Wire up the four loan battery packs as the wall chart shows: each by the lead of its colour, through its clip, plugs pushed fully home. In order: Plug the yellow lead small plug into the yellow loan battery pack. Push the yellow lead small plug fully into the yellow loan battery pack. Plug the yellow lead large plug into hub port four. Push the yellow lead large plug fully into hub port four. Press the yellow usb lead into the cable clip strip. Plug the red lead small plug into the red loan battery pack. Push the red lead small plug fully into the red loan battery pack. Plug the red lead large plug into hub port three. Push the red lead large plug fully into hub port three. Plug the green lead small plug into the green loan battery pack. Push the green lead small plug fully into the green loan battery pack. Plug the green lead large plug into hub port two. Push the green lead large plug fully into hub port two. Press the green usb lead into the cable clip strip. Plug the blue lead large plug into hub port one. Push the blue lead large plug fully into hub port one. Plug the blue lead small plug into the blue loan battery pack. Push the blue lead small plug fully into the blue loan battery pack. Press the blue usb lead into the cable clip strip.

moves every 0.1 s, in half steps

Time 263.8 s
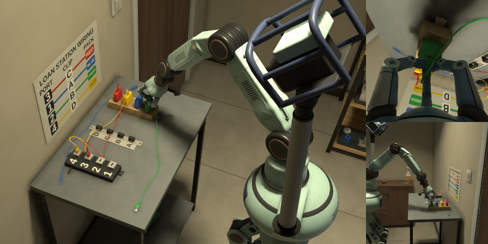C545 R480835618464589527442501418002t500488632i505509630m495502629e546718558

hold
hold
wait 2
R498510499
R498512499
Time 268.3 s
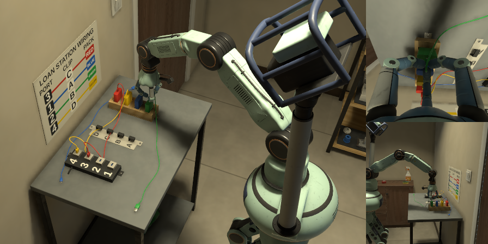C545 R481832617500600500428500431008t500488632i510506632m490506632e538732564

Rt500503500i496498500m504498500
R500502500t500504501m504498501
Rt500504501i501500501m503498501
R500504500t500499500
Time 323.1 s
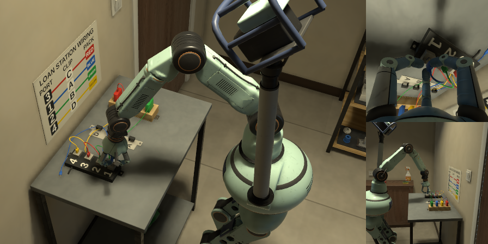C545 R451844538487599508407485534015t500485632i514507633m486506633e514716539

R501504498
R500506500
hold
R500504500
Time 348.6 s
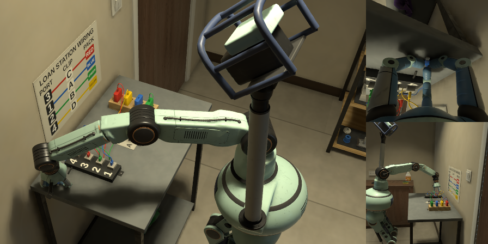C545 R400857524500594534413483546010t500486632i512508632m491505631e481766510

Rt500496500m496502500
hold
Rt500497500i502501500
Ri502501500
R500498500
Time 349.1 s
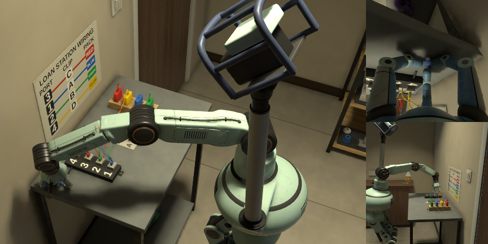C545 R400857524500594534413483546018t500482632i515510632m487507631e481766510

R500488500
R500476500m498501500
R500468500t500501500i500499500m498501501
R500464500m498502501
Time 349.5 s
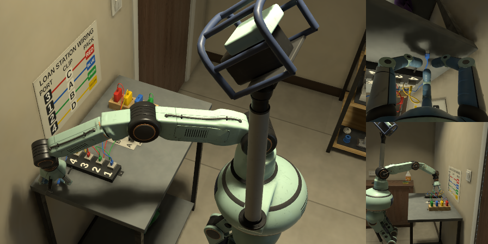C545 R400851524499594534413483546019t500482632i515510632m486508631e481763510

R500470500
R500480500m499501501
R500488500
hold
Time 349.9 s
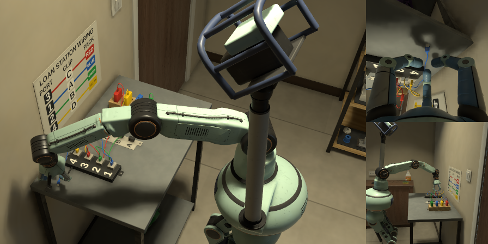C545 R401847524499594534413483546020t500482632i515509632m485509632e482760510

hold
hold
R500502500498482493500t500501500i498499499m502499499
R498502499495460485500t500504498i494496497m506496496
R499502497490440481500t500502499i498498498m503498498
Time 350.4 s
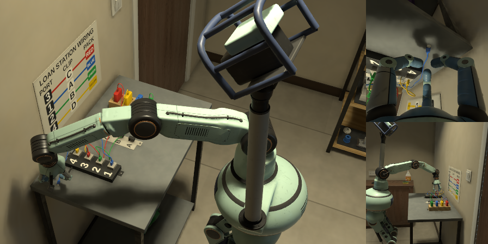C545 R400847523500595532406488533016t500483632i513508631m487508632e482760511

R501502498487428478500t500505497i494496496m507496496
R501502498487420478500t500499501i502501502m498501502
R499504497487416478500t500499502m497502503
R499504497486418480500
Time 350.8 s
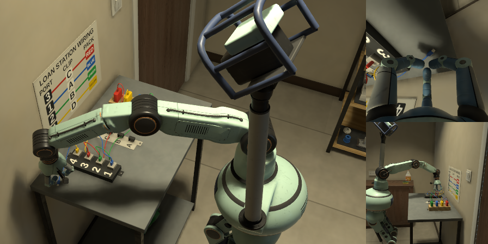C545 R400848523499597523403505476012t500485631i512507631m489507631e482759513

R501504498485416482500
R501502498486416486500
R499502497485416488500
R499502497487416489500
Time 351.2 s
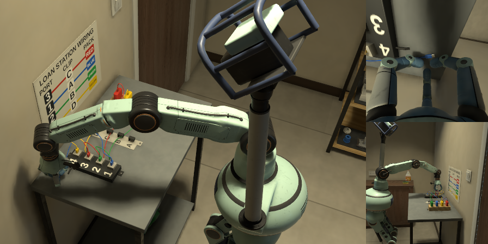C545 R400849522499599514431510428015t500484632i513508632m486508633e482758516

R501504498486416491500
R501504498485414495500
R499504497486416497500
R499502497485414499500
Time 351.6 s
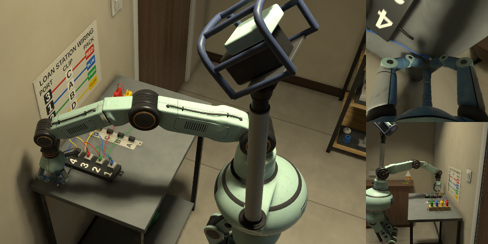C545 R400850521500600502496502400016t500484632i514508632m486508633e482759519

R501502498485414501500
R501502498486416503500
R499504497487418506500
R499504497489430507500
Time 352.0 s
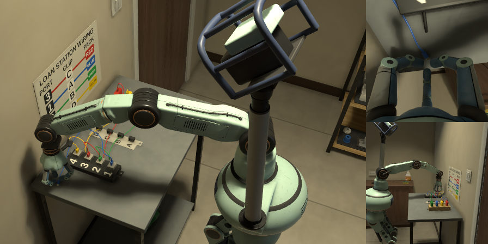C545 R400850520500600492557494418016t500484632i514508632m486508633e482759522

R501502498490444505500
R500502500492458504500
R500502500494470504500
R501502498497476503500
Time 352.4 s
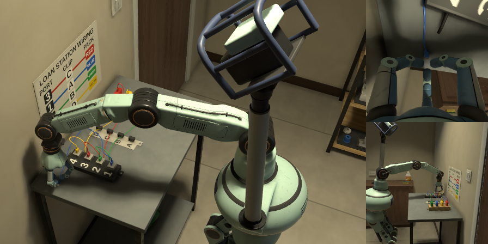C545 R400851520500599486581492442016t500484632i514508632m486508633e482760524

R500500500497480503500
R500502500497486501500
R500500500
hold
